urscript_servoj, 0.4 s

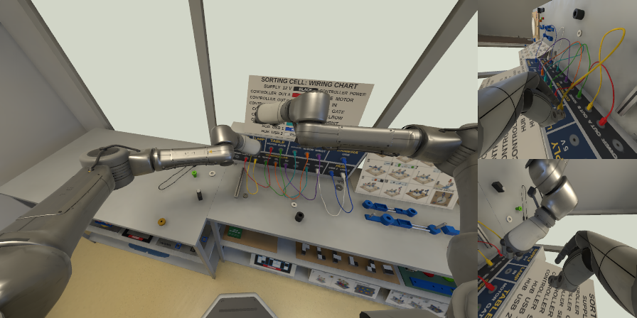R joints 68 63 -68 124 33 -46 3, 690 -128 1165, 75 -13 -65, 20 98 4, 16, tips 15 28 134, 17 74 135, 6 47 80, -11 43 71. L joints 67 32 -76 95 46 -33 -35, 720 -89 994, 74 -15 -66, 29 95 11, 0, tips 17 -40 134, 17 -61 135, 7 -49 68, -11 -47 60. Torso joints 798. Base. Camera 139 -4 1500, 72 -2 -70, -3 -100 0
servoj([1.1836, 1.1066, -1.1909, 2.1663, 0.5820, -0.8082, 0.0456]) # right
rq_move(215) # right
set_thumb([0.015, 0.028, 0.134]) # right
set_index([0.017, 0.074, 0.135]) # right
set_middle([0.006, 0.047, 0.080]) # right
set_ring([-0.011, 0.043, 0.071]) # right
servoj([1.1678, 0.5505, -1.3325, 1.6562, 0.8035, -0.5703, -0.6064]) # left
rq_move(255) # left
set_thumb([0.017, -0.040, 0.134]) # left
set_index([0.017, -0.061, 0.135]) # left
set_middle([0.007, -0.049, 0.068]) # left
set_ring([-0.011, -0.047, 0.060]) # left
set_torso([0.798])
set_base([0.000, 0.000, 0.0000])

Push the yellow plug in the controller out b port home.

servoj([1.2149, 1.1259, -1.1840, 2.1849, 0.6274, -0.8218, 0.0408]) # right
rq_move(216) # right
set_thumb([0.014, 0.027, 0.134]) # right
set_index([0.016, 0.073, 0.135]) # right
set_ring([-0.011, 0.044, 0.071]) # right
servoj([1.1874, 0.4351, -1.3608, 1.4774, 0.8379, -0.5066, -0.6588]) # left
set_thumb([0.019, -0.071, 0.119]) # left
set_index([0.024, -0.029, 0.118]) # left
set_middle([0.007, -0.049, 0.067]) # left
set_base([0.000, 0.000, -0.0001])
